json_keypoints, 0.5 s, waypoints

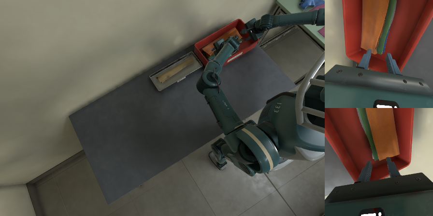R 583 -291 92, 40 0 -92, 92 0 40, 42. L 577 -71 93, 40 -2 -92, -92 1 -40, 42. Base. Camera 128 476 1133, 30 -8 -95, -52 -85 -9
{"right": {"points": [535.8, -291.2, 201.9, 555.0, -291.1, 79.4, 612.0, -291.3, 104.1]}, "left": {"points": [529.5, -68.9, 202.6, 549.0, -71.0, 80.2, 605.8, -71.7, 104.9]}, "base": [0.0, 0.0, 0.000]}

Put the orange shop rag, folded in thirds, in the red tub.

{"right": {"points": [544.4, -290.8, 259.1, 539.6, -290.6, 133.6, 611.2, -291.1, 152.8]}, "left": {"points": [540.1, -69.0, 260.3, 534.8, -70.0, 134.9, 606.3, -71.1, 153.7]}, "base": [0.0, -0.2, 0.000]}
